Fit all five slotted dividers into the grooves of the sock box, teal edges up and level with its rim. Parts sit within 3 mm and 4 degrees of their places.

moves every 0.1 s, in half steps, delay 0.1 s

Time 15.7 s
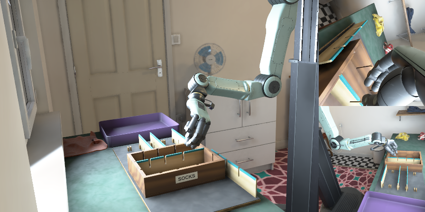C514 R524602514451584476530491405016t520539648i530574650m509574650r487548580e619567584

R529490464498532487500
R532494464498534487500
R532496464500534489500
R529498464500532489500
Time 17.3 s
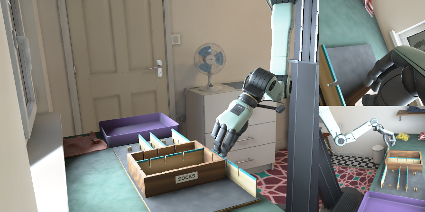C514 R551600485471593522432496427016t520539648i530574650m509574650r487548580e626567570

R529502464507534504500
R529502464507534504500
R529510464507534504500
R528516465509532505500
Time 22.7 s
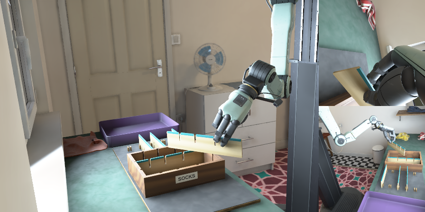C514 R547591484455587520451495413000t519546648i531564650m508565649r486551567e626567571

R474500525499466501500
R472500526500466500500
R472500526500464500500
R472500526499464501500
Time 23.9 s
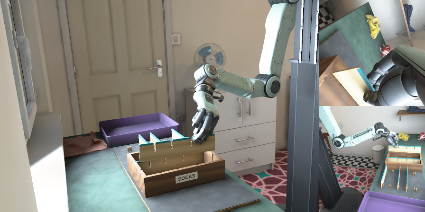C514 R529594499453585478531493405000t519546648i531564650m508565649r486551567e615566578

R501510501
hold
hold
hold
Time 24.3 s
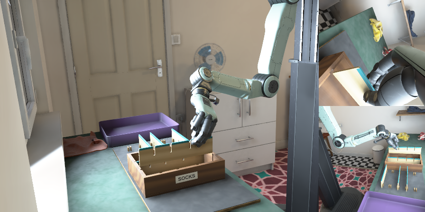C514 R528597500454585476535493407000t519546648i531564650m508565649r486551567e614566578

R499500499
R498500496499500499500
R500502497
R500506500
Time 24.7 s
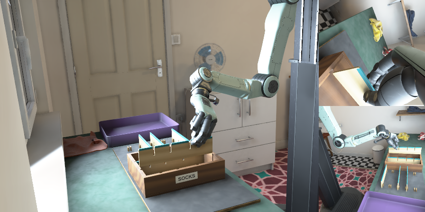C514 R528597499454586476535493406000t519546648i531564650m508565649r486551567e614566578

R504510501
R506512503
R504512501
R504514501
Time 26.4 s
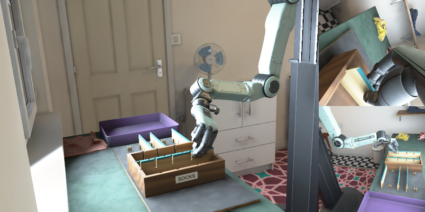C514 R529608499456586476535492407000t519546648i531564650m508565649r486551567e616566579

R500524500
R500518500
R500512500
R500506500t501508497i499495498m500495497
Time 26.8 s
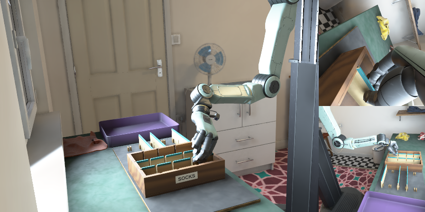C514 R529614499456586476534492407000t519546648i531564650m508565649r486551567e616566579

Rt500503499i500498499m500498499
Rt500499500i500501500m500501500
R499498501
R499496501i500501500m500501500
Rt500499500i500501500m500501500
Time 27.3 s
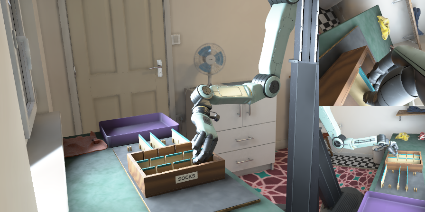C514 R529614499456586476535492407002t519545648i531565650m508566650r486551567e616566579

Rt500497500i500503500m500503500
Rt500494500i500508500m500507500r500499503
Ri500507500m500506500r500498507
Rr500497508
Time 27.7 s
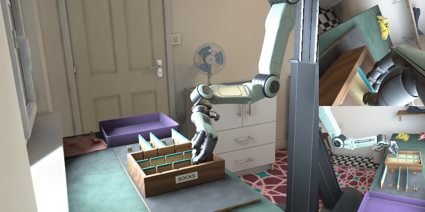C514 R529614499455586476534492407009t519542648i531569650m508570649r486551568e616566579

R501492499i500502500m500502500r500498507
R501474499t500498500i500503500m500502500r500500505
R497456506503498500500m500502500r500500504
R490444516509494503500
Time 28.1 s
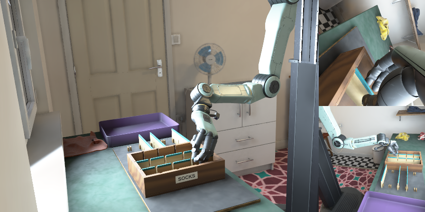C514 R529611499456586476535492407017t519538648i531574650m508575649r487548577e616566579

R482450527514486505500r500500501
R475468540521480509500
R470484546526476511500
R471494547527476509500
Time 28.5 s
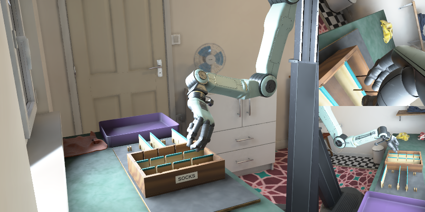C514 R525601505453586480544503410020t519537648i531576650m508576650r487548580e611565578

R471498550527476506500
R470498549527476506500
R471500547530476506500
R473502549530476506500
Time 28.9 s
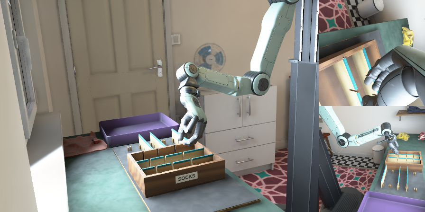C514 R519600516450586488559523423020t519537648i531576650m508576650r487548579e602562576

R471500547528474505500
R470500549528476505500
R471500550528476505500
R473500549530476504500
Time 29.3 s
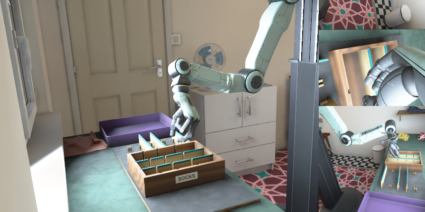C514 R512600528448585497570541442020t519537648i531576650m508576650r486548579e595559574

R473502549530476504500
R471500547530476504500
R471500547531478502500
R471500547530478501500
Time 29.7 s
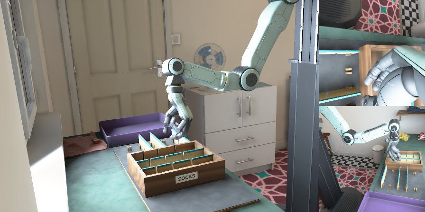C514 R506600539445583505578553467020t519537648i531576650m508576650r486548579e590555572

R473502549530478501500
R471502550531478502500
R471502547531478499500
R471504547531478497500
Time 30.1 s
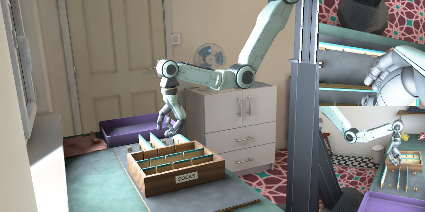C514 R499600550443581513581558494020t519537648i531576650m508576650r486548579e585553570

R473510546531478494500
R473516543530480492500
R478522532524484490500
R486524520518490487500
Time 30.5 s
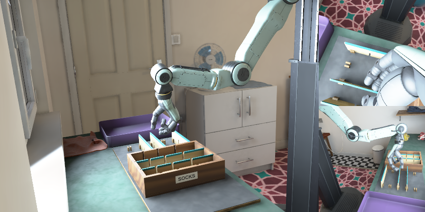C514 R493603561443580522582553520020t519537648i531576650m508576650r486548579e580549568

R493518510511496491500
hold
hold
hold
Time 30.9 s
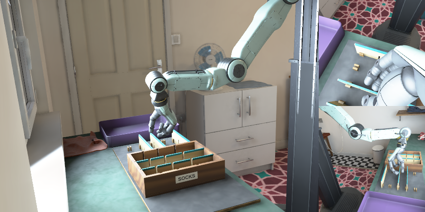C514 R491606564448581526584545528020t519537648i531576650m508576650r486548579e576545566

hold
R499512499503500494500
R497524497503500489500
R497532497504500487500
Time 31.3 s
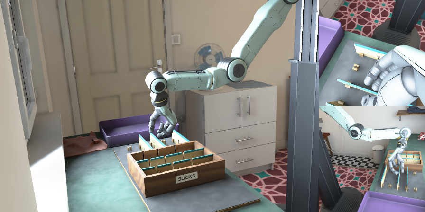C514 R491607564449582527585544529020t519537648i531576650m508576650r487548579e575544566

R497536500504500487500
R500532500503498491500
R501524499
R501514499
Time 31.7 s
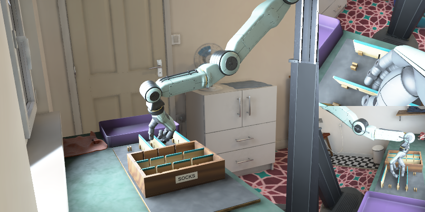C514 R491615563456585529589535530020t519537648i531576650m508576650r486548579e567536563

R500504500
hold
Ri500499500
Rt500503500i500496500m500496500
Ri500495500
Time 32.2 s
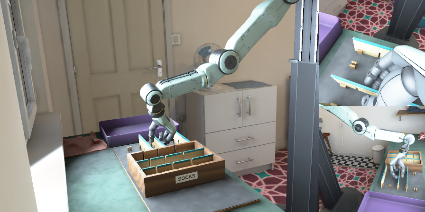C514 R491617563456585529588535530020t519537648i531576650m508576650r486548579e567535563

Ri500495500m500495500
Rt500503500i500495500m500495500
Ri500495500m500495500
Rt500503501i500495500m500501500
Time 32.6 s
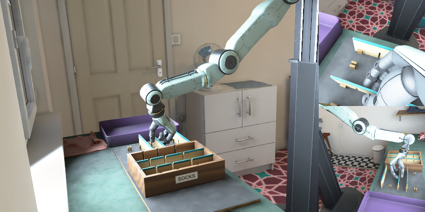C514 R491617563456585529588535530011t519540648i531570650m508571650r486548579e567535563

Rt500503501i499495500
Rt500504500i499495500
Rt500506500
Rt500503499i500498499m500499500
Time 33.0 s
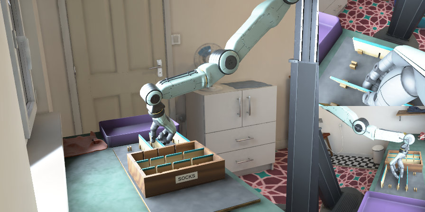C514 R491617563456585529588535530006t519543649i531565651m508571650r486548579e567535563

Rt501508498i499496498m500496499r500500499
Rt501512496i498493497m499494498r500500496
Rt501514495i498491497m499494497
Rm499494497r500500496
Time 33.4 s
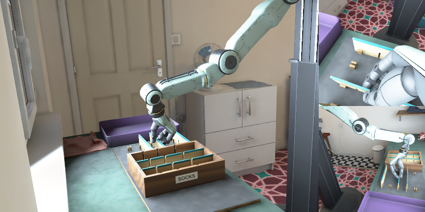C514 R491617563456585529589535530002t520546649i531565650m508570650r486548578e567535563

R500494500i498490497r500500497
R499486499r500500497
R499476499497500503500i498490496m500495498r500501497
R499468499497500506500
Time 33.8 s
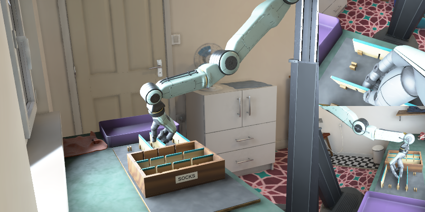C514 R492616563456585529589535530001t519547648i531565651m508569649r487548574e567536563

R499462501497500511500r500501497
R501462501495500517500
R504476501496500513500t502512496i498492497r500501497
hold
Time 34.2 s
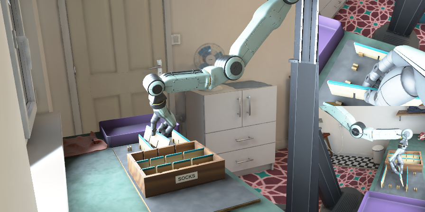C514 R491608563450582526585543529000t519547648i531563650m508569649r486550570e574543566

hold
Rr500501499
R500498500
R501484501499500504500
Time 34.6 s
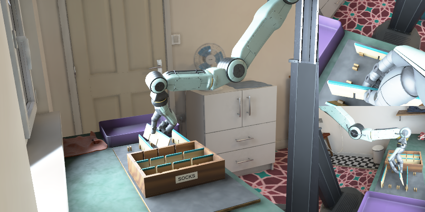C514 R491607563448581526585545529000t519547648i531563650m508569649r486551568e576545566

R503468500497500509500
R504452498496506513500
R504442493495512520500
R503452486493518524500
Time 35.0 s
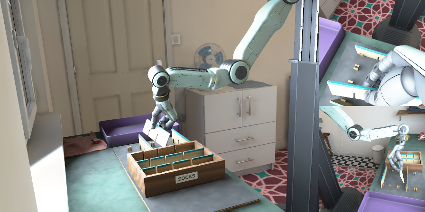C514 R492600563443578525582551526000t519547648i531563650m508569649r486551567e579547567

R505472480493524524500
R505486477495528523500
R505494477496528521500
R504500476498530520500
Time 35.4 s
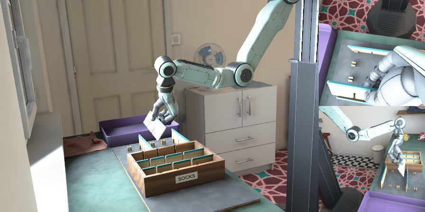C514 R492592560435569532574566510000t519547648i531563650m508569649r486551567e583550567

R504500473498530520500
R502500472496530518500t503512496
R504502470496532516500
R504502470499534513500
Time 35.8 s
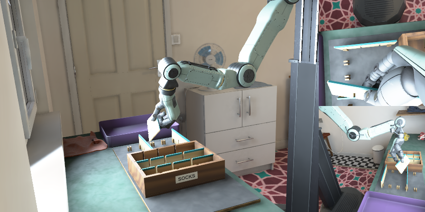C514 R493591554434559547564577492000t519547648i531563650m508569649r486551567e584550563

R502502469499534510500
R499500469496534507500
R502498469494534503500
R502496469493534499500
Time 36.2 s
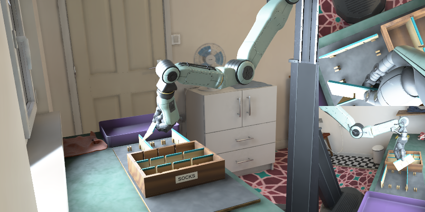C514 R494592548445555563552581475000t519547648i531563650m508569649r486551567e580546558

R499498472489534495500
R498498473486532492500t503512496i497491496
R498496476484532490500
R500496477481530490500
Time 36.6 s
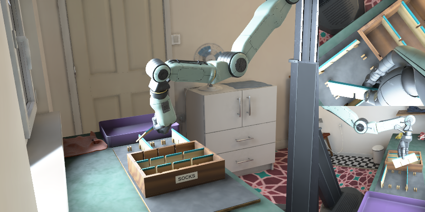C514 R495592542464561571546578456000t519547648i531563650m508569649r486551567e572536553

R498496479480530492500
R498496482479530491500
R498496482479528491500
R498498484477528492500
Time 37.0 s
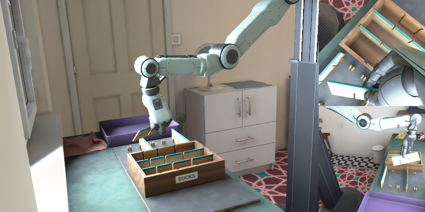C514 R496591537486572568538567436000t519547648i530563650m508569649r486551567e564528554

R498498484476528493500
R498496484476526493500
R500498486476526493500
R500498489474528495500
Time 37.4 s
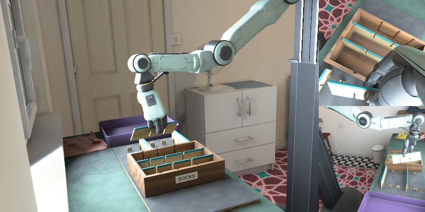C514 R496591532504583555526553419000t519547648i530563650m508569649r486551567e560525558

R500498489474528495500
R500498489476528496500
R501498487476528496500
R501496487476528499500
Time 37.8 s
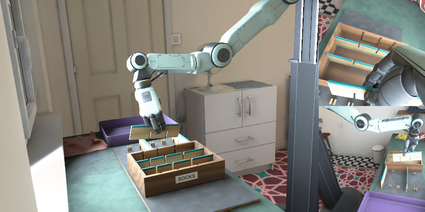C514 R496591529516591539511537408000t519547648i530563650m508569649r486551567e560529564

R501496487476528499500
R504496487477528498500
R504496487479528499500
R504498487480530500500
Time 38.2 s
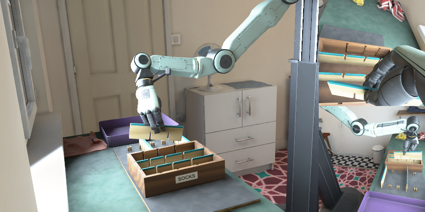C514 R497590525524596517490520403000t519547648i530563650m508569649r486551567e565536570

R504500484480530500500
R505502483480530500500
R504502484482532502500
R505502483484534502500
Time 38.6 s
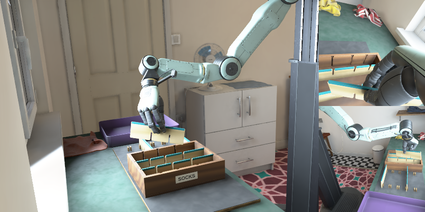C514 R498590520525597496468505405000t519547648i530563650m508569649r486551567e573544574

R507504481486534500500
R505504480487534499500
R505504480490534499500
R507504479493534499500
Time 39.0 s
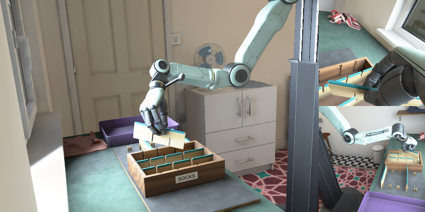C514 R499590515521595477441493419000t519547648i530563650m508569649r486551567e583552576

R508504477494536497500
R505502477497536494500
R505502477498536493500
R505502477500536492500
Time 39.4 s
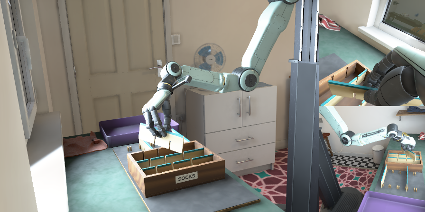C514 R500591510516593468421493439000t519547648i530563650m508569649r486551567e592558576

R505504477501534490500
R504504476503534489500
R504504476503534489500
R504512479503532489500
